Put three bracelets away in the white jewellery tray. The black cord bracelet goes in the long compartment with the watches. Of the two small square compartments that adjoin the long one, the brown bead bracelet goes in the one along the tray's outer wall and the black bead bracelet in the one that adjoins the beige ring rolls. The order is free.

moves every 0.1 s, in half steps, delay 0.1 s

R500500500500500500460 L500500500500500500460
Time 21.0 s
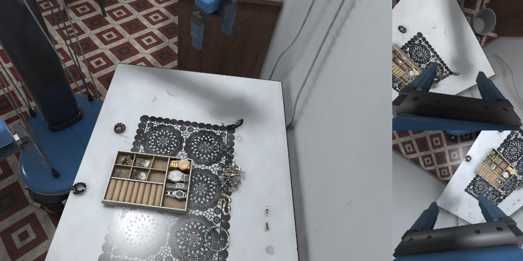C554 R434608300500600500577500564094e384574357 L516627418500600500577500564094e451594458

R502502513498496499460 L504500498500496500460
R505508531496490495460 L508500493500488500460
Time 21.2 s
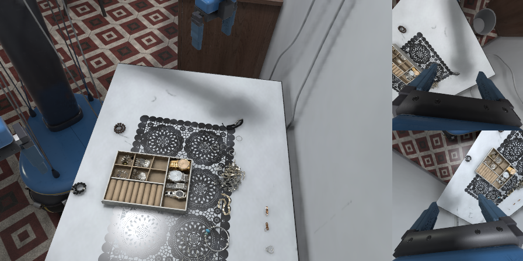C554 R434608300500600500577500564094e384574357 L515627418500600500577500564094e451594458

R510516554494480494460 L513502489500478500500
R516522576494472494470 L519504488500470500460
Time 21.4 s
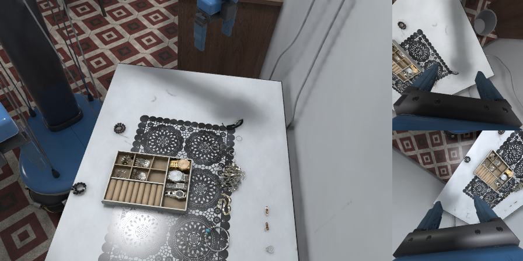C554 R435609304502600498573500568067e383577360 L517627417500600500573500569082e452593457

R520526590494468494500 L522502485501466503460
R521528595496466495500 L523502483504466505470
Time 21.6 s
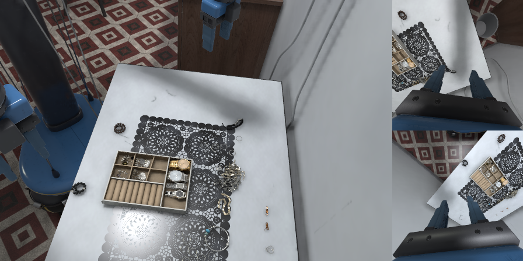C554 R437612314505600496565500576044e381581366 L519628415500600500563500577053e453593456

R520530597498464499500 L524504482502464504500
R520530597502464501500 L525504480500464500500
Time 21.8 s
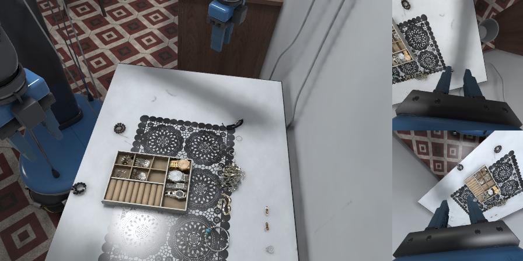C554 R439615325507600495554501584044e378586373 L522628414498600502552500585030e457591454

R520528597502466504500 L524504482501464498500
R519528599502466504500 L524502482501464498500
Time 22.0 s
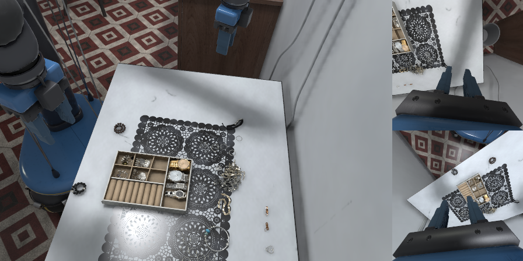C554 R441618335507600496541501591044e377589379 L525629411498600501540500592030e460590452

R519530599504464505500 L524504482499464497500
R521528595505464507500 L524504482499464497500
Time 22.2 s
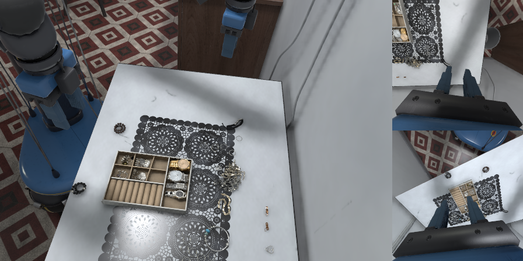C554 R443622347505600498529501596044e375590384 L528629409498600501526499597030e462588450

R521528595502466508500 L524504482500464500500
R521528595503466506500 L524502482500464500500
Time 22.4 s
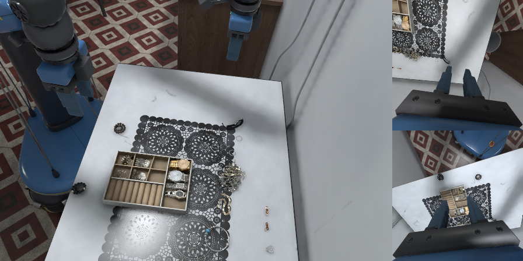C554 R446625357502600499515500599044e375591388 L530630407498600501512499599030e464587449

R520528594502466504500 L524504482499464497500
R518526589502468501500 L524504482499464497500
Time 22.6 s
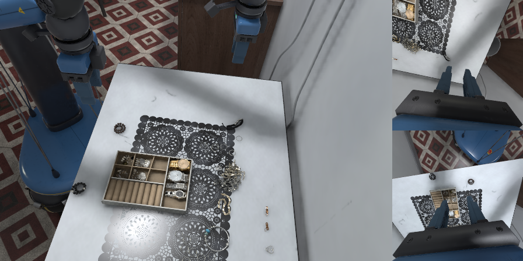C554 R448627365500600500505500600044e375592392 L532630406498600501501499600030e467585447

R513522574500474500500 L524502482499464497500
R511514553500482500500 L523502483499464497500
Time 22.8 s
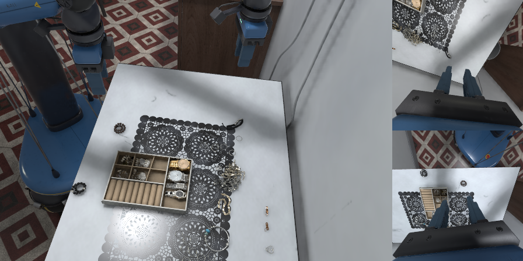C554 R450631377499600500490500600044e375592395 L536631403499600501484499599030e469583445

R506508529501490498500 L524504482498464499500
R503502511501496498500 L524504482500464500500
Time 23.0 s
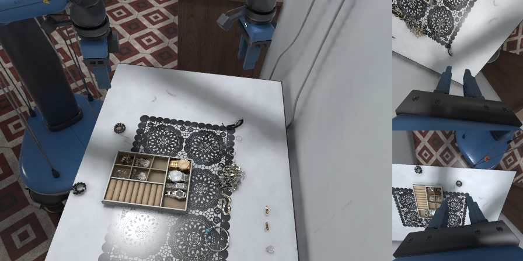C554 R451632383500600500484500599044e375592397 L539631401499600500470499595030e471581444

L524504482501466498500
L522502482499468497500
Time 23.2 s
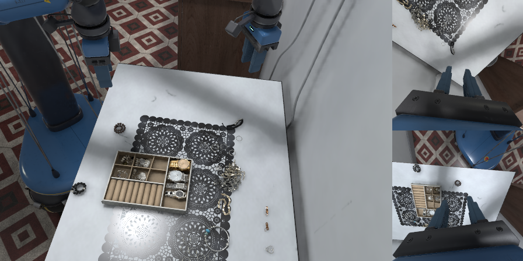C554 R451632383500600500483500599044e375593398 L541632399499600501457499590030e474579442

R498500499 L517502487498472499500
L512502491498480499500
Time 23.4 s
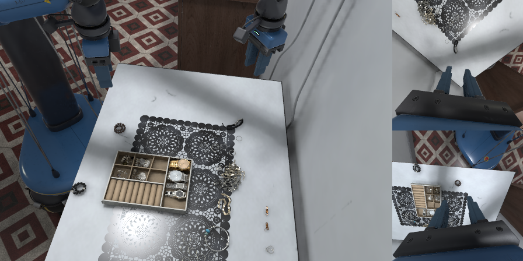C554 R451633383500600500483500599044e375593398 L544632397500600500446500584030e476577441

L507500495498488499500
L504498498500496500500
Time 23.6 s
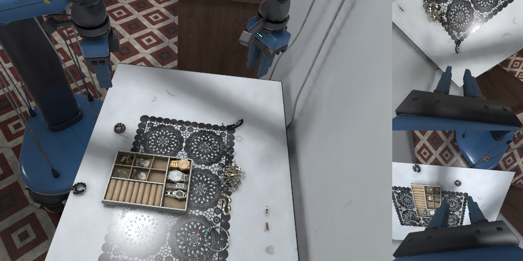C554 R451633383500600500483500599044e375593398 L545633396500600500441500581030e478575440

hold
hold
